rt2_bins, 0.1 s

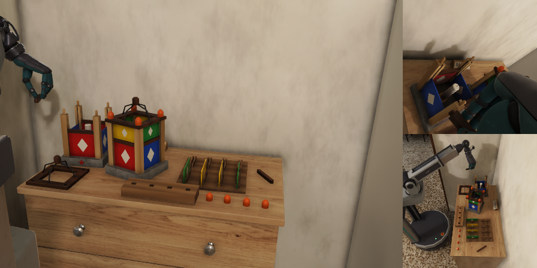R 675 45 1202, -6 1 -100, 38 -92 -3, 7, tips 14 36 122, 21 60 122, 4 56 123, -12 53 119, -28 55 107. Base. Camera -541 -407 1492, 94 -6 -33, -5 -100 3

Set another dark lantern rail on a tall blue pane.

0 142 116 126 126 129 116 255 128 128 128 128 128 128 128 128 128 128 128 128 128 128 128 128 128 128
